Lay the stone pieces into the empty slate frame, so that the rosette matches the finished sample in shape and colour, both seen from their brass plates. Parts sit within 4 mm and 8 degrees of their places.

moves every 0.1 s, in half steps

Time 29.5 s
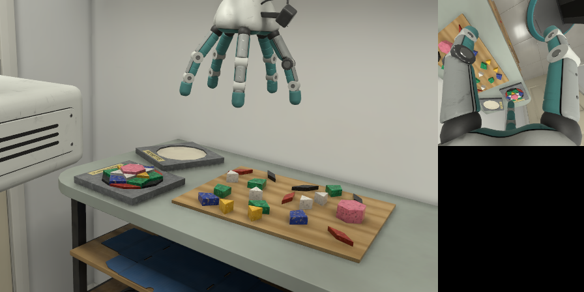C515 R512527433500600500408500540158t500410647i585472647m553573647r447573647l415472647e455408370

R499498497
B502501500
B508504500
B517507500
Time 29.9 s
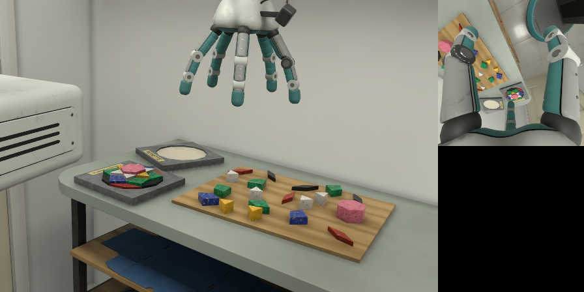C515 R512527434500600500408500540158t500410647i585472647m553573647r447573647l415472647e455408372

B525511500
B532514500
B538517500
B543518500
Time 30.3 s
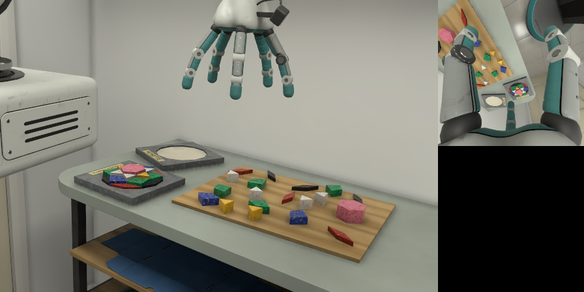C515 R512527448500600500408500540158t500410647i585472647m553573647r447573647l415472647e455408386

B546520499
B548521499
B549522500
B548521500
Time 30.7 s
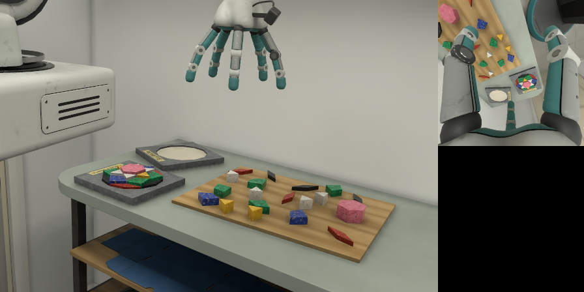C515 R512527475500600500408500540158t500410647i585472647m553573647r447573647l415472647e455408409

B546520500
B543519500
B539517500
B533514500
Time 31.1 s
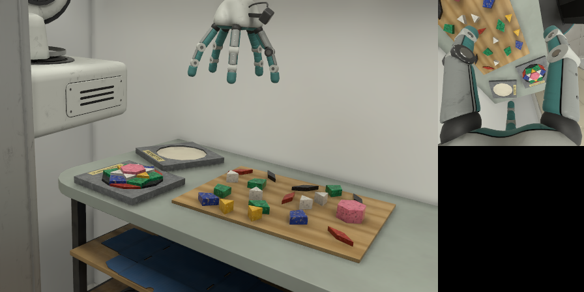C515 R512527495500600500408500540158t500410647i585472647m553573647r447573647l415472647e455408430

B525511500
B518508500
B510504499
hold
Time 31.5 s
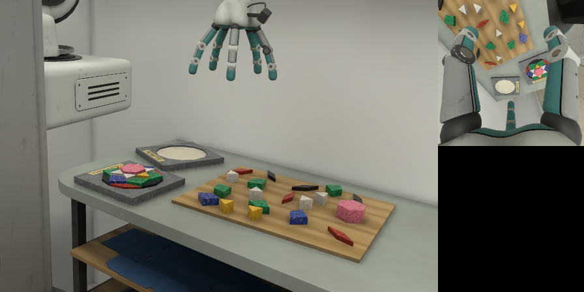C515 R512527502500600500408500540158t500410647i585472647m553573647r447573647l415472647e454408439

hold
hold
hold
hold
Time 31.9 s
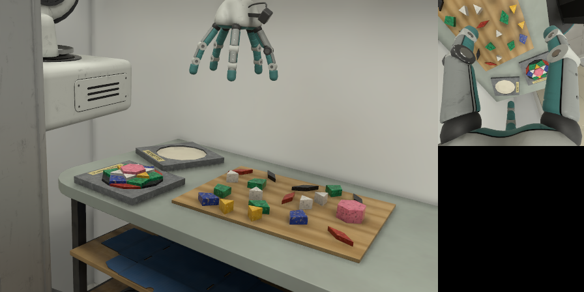C515 R512527501500600500408500540158t500410647i585472647m553573647r447573647l415472647e455408439

Ri501500499l499500499
Ri508498496l492498496
Ri516495491l484495491
Ri520493489l480493489
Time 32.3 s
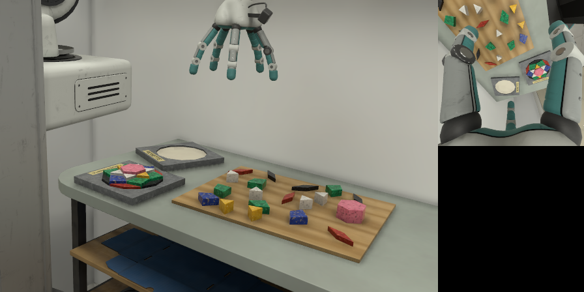C515 R512527501500600500408500540158t500410647i595469642m553573647r447573647l405469642e455408439

Ri518494488l482494488
Ri514495489l486495489
Ri506498495l494498495
Ri505498495l495498495
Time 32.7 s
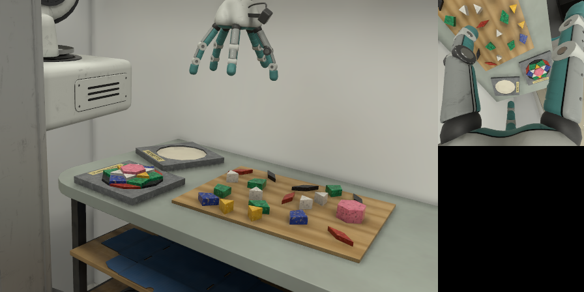C515 R512527501500600500408500540158t500410647i610464632m553573647r447573647l390464632e455408439

hold
R501498496t500503500m498498500r502498500
R506500496500498500500t500507500m496495500r504495500
R512504496500496500500t500509500m495492500r505492500
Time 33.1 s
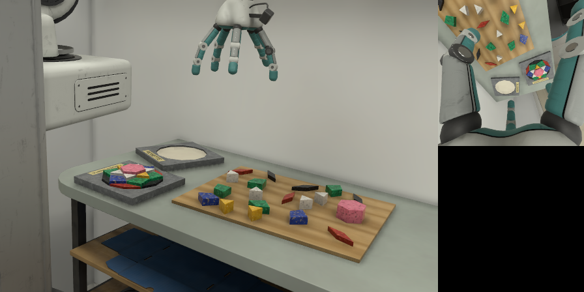C515 R513527501500600500408500539154t500415647i612463629m550569647r450569647l388463629e455408439

R518508499500496500500t500510500m494491500r506491500
R522508498501496498500t500509500m494491500r506491500
R527512498501494498500t500507500m494491500r506491500
R533514498500494500500t500505500m494491500r506491500
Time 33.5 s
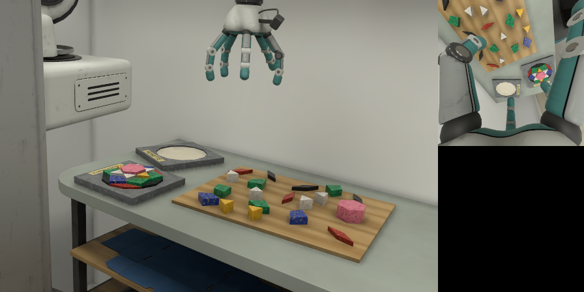C515 R517529501500600500407501536132t500425647i613463629m543559647r457559647l387463629e458409441

R539516499500494500500t500505500m493491500r507491500
R542518497502494501500t500506500m493491500r507491500
R542518497t500507500m493491500r507491500
R545518496500496500500t500508500m493491500r507491500
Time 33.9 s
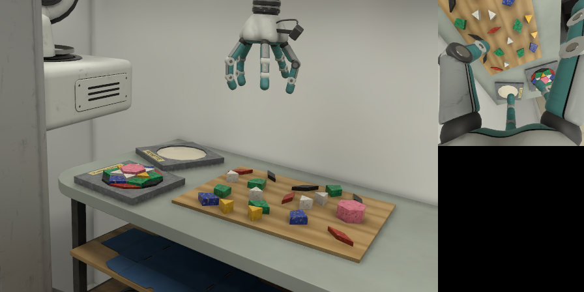C515 R528534501500600500405499532107t500433647i613463629m535548647r465548647l387463629e465413445

R544520498500494500500t500509500m493491500r507491500
R544520498501494498500t500509500m493491500r507491500
R544520498501494498500t500509500m493490500r507490500
R544520498t500508500m493490500r507490500
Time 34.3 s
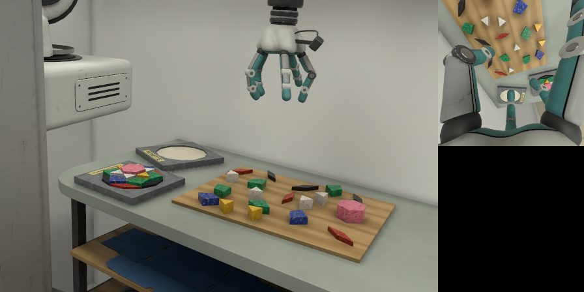C515 R538539501500600500404500528082t500444647i613463629m527537647r473537647l387463629e472417448

R544520498500496500500t500509500m493490500r507490500
R544520498500494500500t500510500m493490500r507490500
R544520498501494498500t500511500m493490500r507490500
R544520498501494498500t500511499m493490499r507490499
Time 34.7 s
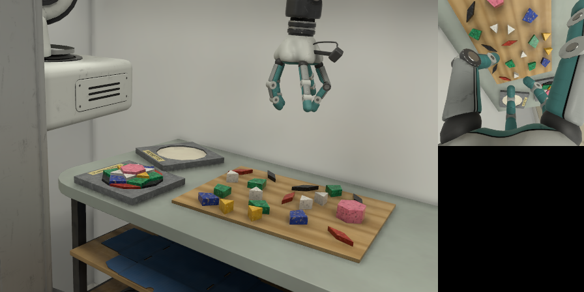C515 R548544502500600500403500524055t500456647i613463629m519526647r481526647l387463629e479423451

R544522498t500511499
R543522500500496500500t500511500m496495500r504495500
R541522499501494498500t500512500m497496500r503496500
R541522499501494498500t500511500
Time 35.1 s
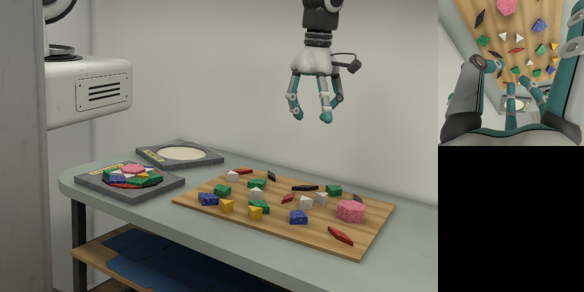C515 R557549502500600500402500520035t500470647i613463629m514519647r486519647l387463629e486429453

R542522497501494498500t500505499m498498499r502498499
R542522497500494500500t500510495i497501503m493491495r507491495l503501503
R541524499500496500500t500502500i500501500m500499500r500499500l500501500
R541524499501496498500t500502501i501500500m501501501r499501501l499500500
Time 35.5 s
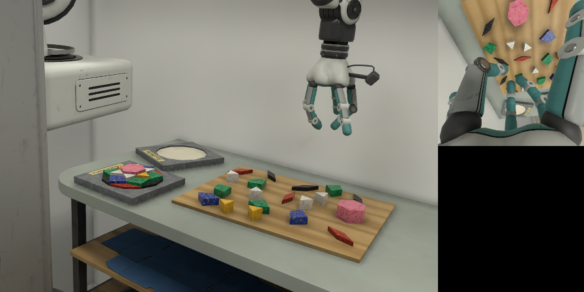C515 R567555502499600500401499516023t500478645i611464630m511514645r489514645l389464630e493437455

R539526499501494498500
R539526499500494500500t500504498i499500501m498497498r502497498l501500501
R539526500500496500500t500501500i500499500m501501500r499501500l500499500
R537526500501496498500t500500501i500500499l500499500
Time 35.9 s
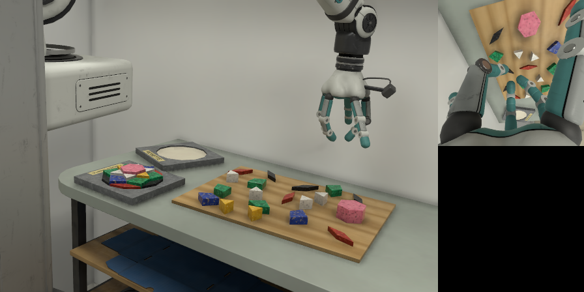C515 R576561502499600500401499512024t500479645i613463629m512516645r488516645l387463629e500446456

R538528498501494498500i501500499l499500499
R536530497501494498500
R535532499500494500500
R532532500500496500500
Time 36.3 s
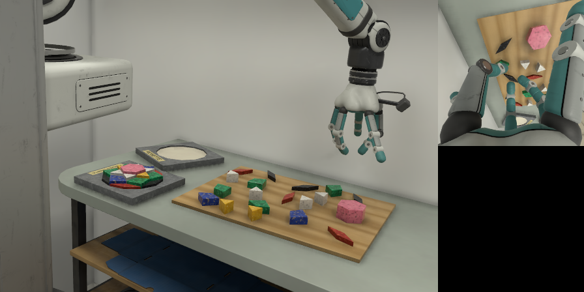C515 R583567502499600500400499508028t500478647i611464631m513517646r487517646l389464631e505457457

R530536499501496498500l497499497
R527536498501494498500
R524538499501494498500
R519536501501496498500
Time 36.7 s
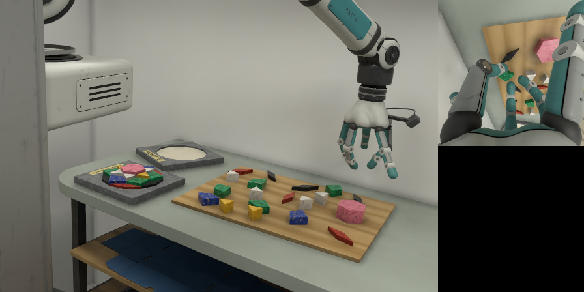C515 R591577502500600500400500504028t500478647i611464631m513517646r487517646l388464630e509469458

R513534501500494500500
R507528499500494500500
R503524497501496498500
R501520498501496498500
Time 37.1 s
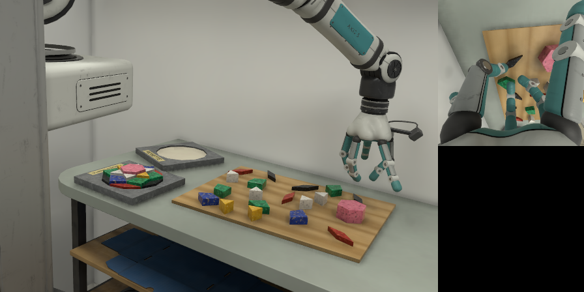C515 R593583502500600500400500500028t500478647i611464631m513517646r487517646l388464630e511477458

R500514500500496500500
R498508499500496500500
hold
hold
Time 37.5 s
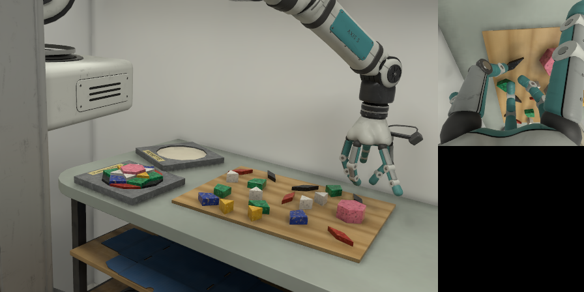C515 R593585502500600500400500498028t500478647i611464631m513517646r487517646l388464630e512479458

hold
hold
R496496499
R494494498
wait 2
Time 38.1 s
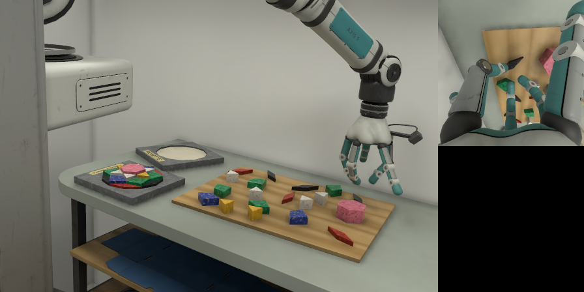C515 R593585502500600500400500498028t500478647i611464631m513517646r487517646l388464630e511478458

hold
R496520500
R493542501
R493552501
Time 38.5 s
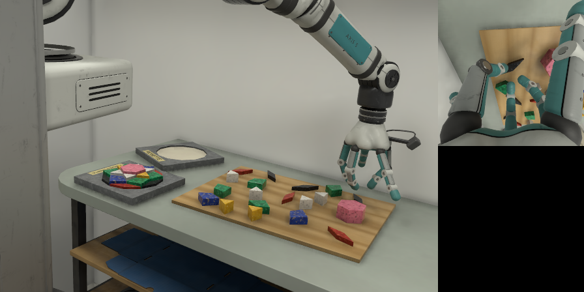C515 R592590502500600500400500498028t500478647i611464631m513517646r487517646l388464630e512482458

R496544500
R496532499
R498520499
hold
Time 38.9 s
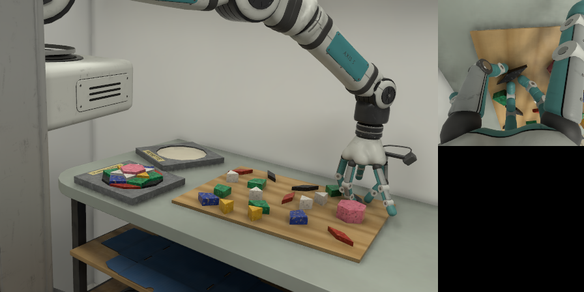C515 R592597502500600500400500498028t500478647i610464631m513517646r487517646l388464630e512488459

R496500499
hold
R496500499
hold
R496502499
R496504499
hold
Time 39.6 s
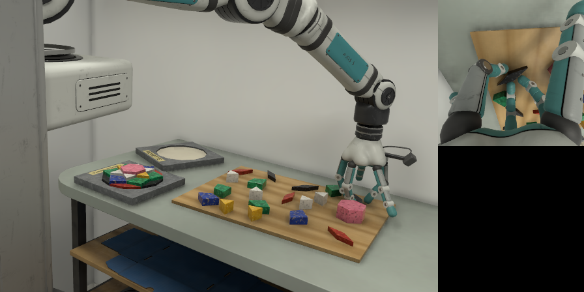C515 R592598502500600500400500498027t500479646i610464631m513518646r487517646l388464630e512488459

Rm500500501
hold
Rr500501501
Rt500501501m499500501r501500501l499500499
R496500499t500504500m497497500r503497500
R496496499t500505500m497496500r503496500
Rt500506500m497496500r503496500
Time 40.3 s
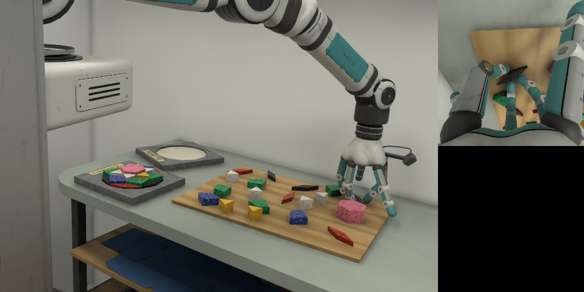C515 R592598502500600500400500498022t500481647i610464631m511515647r489516647l389464631e512488459

Rt500505500m497496500r503496500
Rt500501500m497496500r503496500
Rt500505497i502499498m497496497r503496497l499499498
Rt500510494i499500501m495493495r505493495l501500501
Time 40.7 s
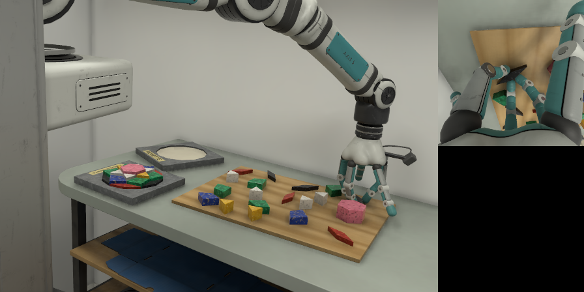C515 R592597502500600500400500498017t500483647i610464632m509513648r490513647l390464632e512488459

Rt500515491i496501504m493491493r506491493l504501504
Rt500513492i493502506m494491494l506502505
Rt500513492i493502506r506490494l507502505
R496494499t500509495i494502505m496494496r504493496l506502505
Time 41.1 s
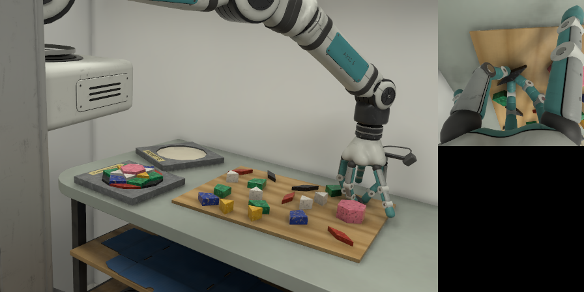C515 R592598502500600500400500498015t500485646i605466636m509513646r491513646l396466637e512488459

R496480499500508500500i496502503r503493496l506502504
R494462500500518500500i497501502l506502504
R474448511500526500500l504501502
R452444524500530500500m497493496l504501502
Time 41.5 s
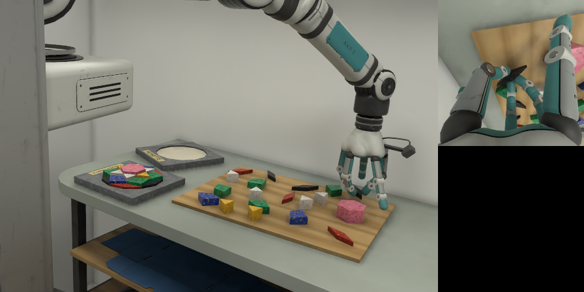C515 R591592502500600500400500507015t500485646i599468641m509513646r491514646l402468641e511480459

R428460536500532500500t500510495r504492496l504501502
R409482543500532500500t500511494m496492495r505491495l505502502
R403496549500534500500t500512494m495491495r505490495l504502502
R403496549500534500500t500513493r505490494l504502502
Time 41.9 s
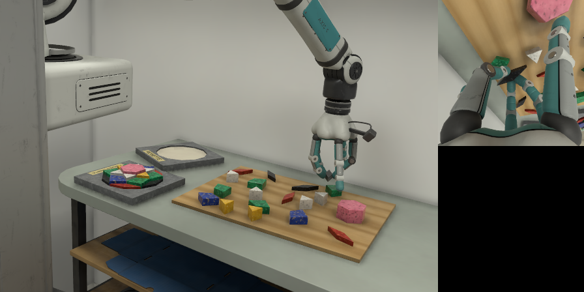C515 R572586513500600500406500534015t500484646i597468642m509512646r491513646l408470644e503464465

R403498548500532500500l503501502
R403498548500532500500
R403498548499532502500
R403496548499532502500
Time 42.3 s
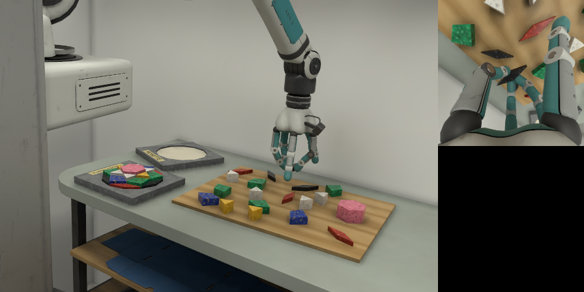C515 R551586523500600500417501556015t500484646i597468642m509512646r491513646l410471645e494456471

R405498548502534501500
R405498548502534501500
R403498548500532500500
R403498548500532500500
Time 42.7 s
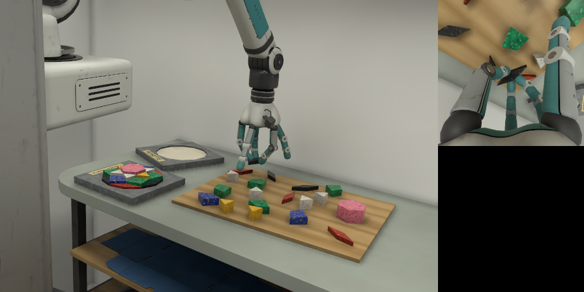C515 R530586534501600500434501575015t500484646i597468642m509512646r491513646l411471645e484451478

R403498548501534503500
R405498548501534503500
R405498548500532500500m495491495r504489495
R405498548500532500500
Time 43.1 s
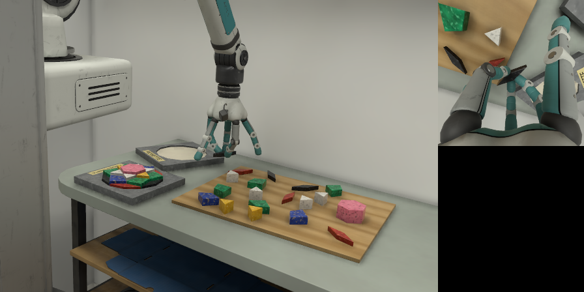C515 R512586544500600500452500588015t500484646i597468642m509512646r491513646l411471645e473449484

R405498548502532501500
R408498547502534501500
R414504543499534502500
R422514538499532502500
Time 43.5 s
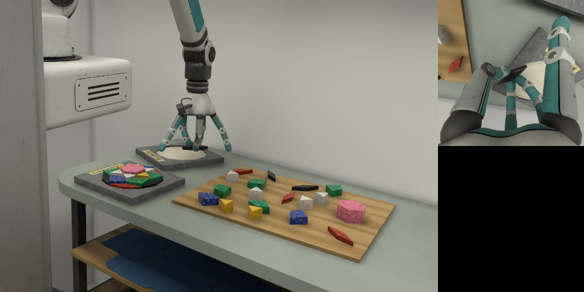C515 R489586556500600499479501598015t500484646i597468642m509512646r491513647l411471645e463450490

R447524524502526501500
R474526511502520501500
R493516501502512501500t500512494m497492496r503490495
Rt500510495i502499498m498494497r502492496
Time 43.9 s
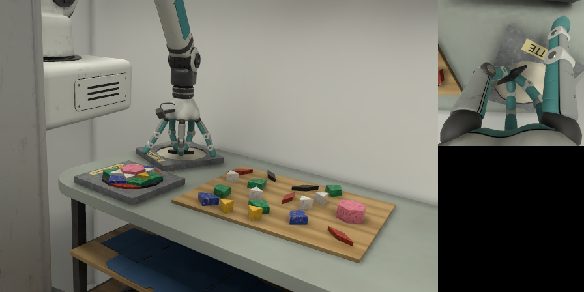C515 R481592560500600500494500600015t500484646i597468642m509512646r491513647l411471645e459454493

hold
Ri503499498
hold
hold
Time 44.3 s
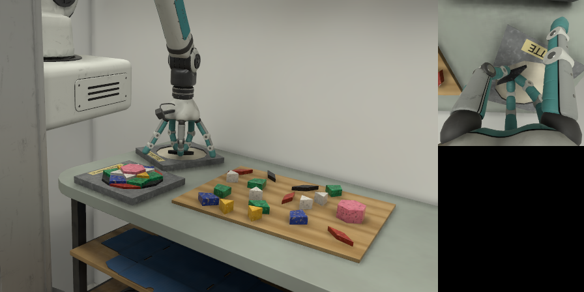C515 R481592560500600500494500600015t500484647i596469643m509512646r491513647l411471645e459454493

R503498497
R506500496
hold
hold
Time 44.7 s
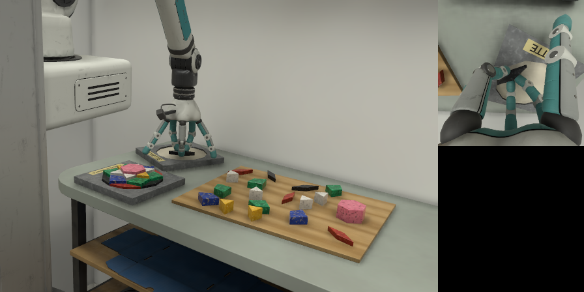C515 R482592560500600500494500600015t500484647i598468641m509512646r491513647l411471645e460455493

hold
R501500498
R500504500500502500500
R500510500
R499512497
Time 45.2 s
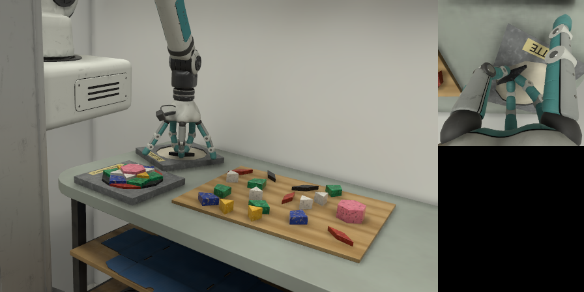C515 R482593560500600500495500600015t500484647i598468641m509512646r491513647l411471645e460456494

R500508494
Rt500508496i501500499m499495498r502493497
R502500494t500503499i501500500m500498499r501498499
Rt500499500m500501500r500501500
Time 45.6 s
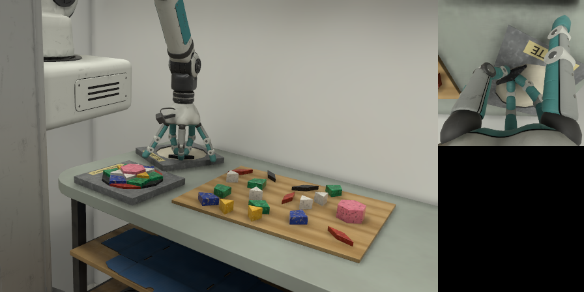C515 R482595560500600500495500600016t500484647i597468642m509512646r490513647l411471645e460456494

Rm500501500r499501500
Rt500499500m500501500
Rt500499500i499500501m501500500r499500500
Rt500496500m502502500r498502500
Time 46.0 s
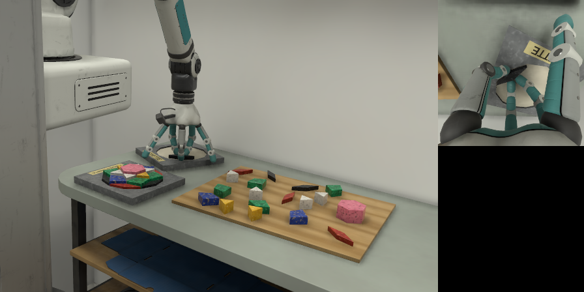C515 R482595559500600500495500600019t500483647i599468641m510514647r490515647l411471645e460456494

Rt500495500i499500501m503502499r497503499
R501494498t500495500i500499500m502502499r498502499
R501480498500496500500i501500500m501501500r499501500
R506462496500492500500i505499496m501502500r499501500l492497496
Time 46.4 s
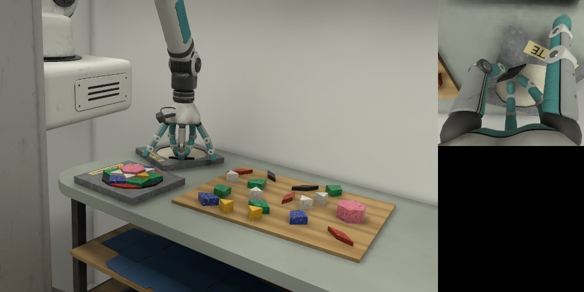C515 R482594559500600500495500600026t500478647i598468641m512516646r488517646l411471645e460455493

R527450485500488500500i509498493l487496492
R555448475500486500500i508498494m501501500l484495489
R581464465500484500500t500501500i514496489l485495489
R594484458499484502500l489496491
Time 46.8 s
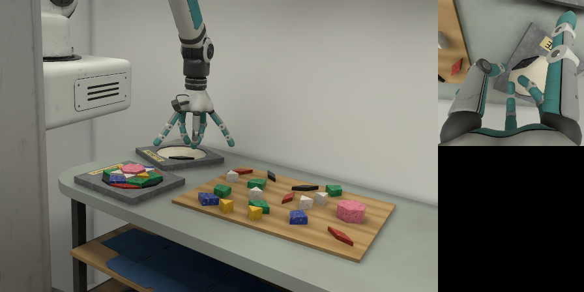C515 R492584555500600500483500599028t500477647i603467638m513517646r487518646l396466636e464449488

R601496457500486500500i509497492l492497494
R601500458500486500500i504498497
R594500460500484500500i503499497
R584500462501484498500l499500499
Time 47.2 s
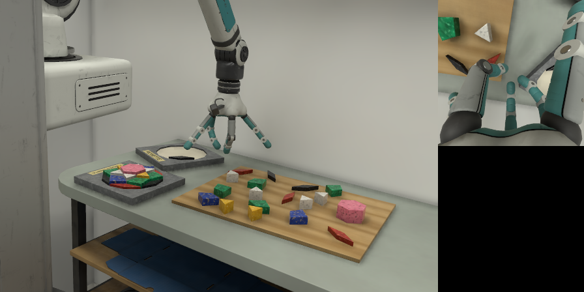C515 R514584546499600500472500596027t500478647i611464631m513517646r487518646l388463630e476450483

R561504471501488498500
R540506481500492500500
R518502492
hold
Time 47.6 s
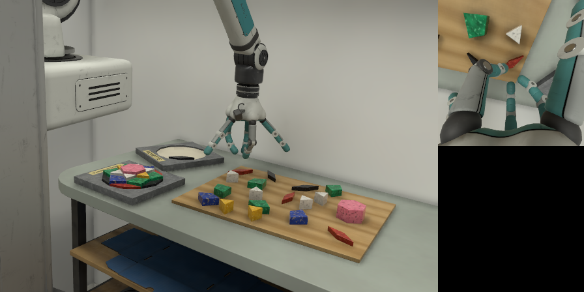C515 R524585542499600500466500594027t500478647i613464629m513517646r487518646l387463629e481452481

R499498497
R499498497
hold
hold
R498498499
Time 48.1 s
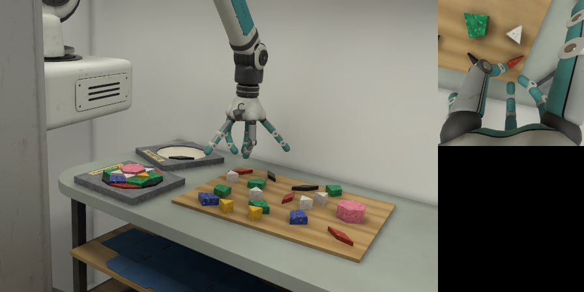C515 R524585542500600500466500594027t500478647i613464629m513517646r487518646l387463629e481452481

hold
hold
R499502497
R499522497
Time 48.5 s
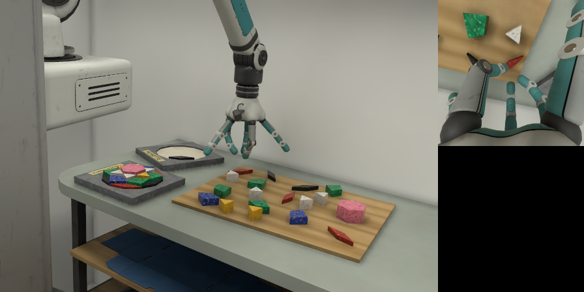C515 R523586542500600500466500594027t500478647i613464629m513517646r487518646l387463629e480452481

R499542497
R501550498
R500544500t500502500m499500500r501499500
R499530497t500505500m498497500r503497500
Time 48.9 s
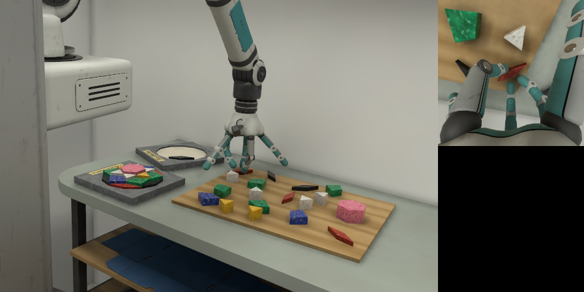C515 R523595542500600500466500594027t500479647i613464629m513517646r487518646l387463629e482459484

R499516497t500505500
Rt500505500m498497500r503496500
Rt500505500m497497500r503496500
Rt500501500m497497500r503496500
